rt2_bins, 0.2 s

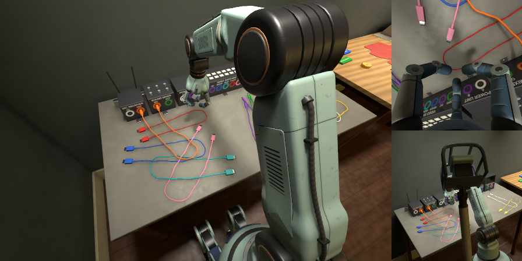R 522 -37 106, 1 1 -100, 88 47 1, 23, tips 0 -19 133, 17 9 133, -17 10 132. Base. Camera 49 180 589, 56 -25 -79, -40 -91 0

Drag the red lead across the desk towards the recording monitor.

0 126 106 103 128 130 131 215 128 128 128 128 128 128 128 128 128 128 128 128
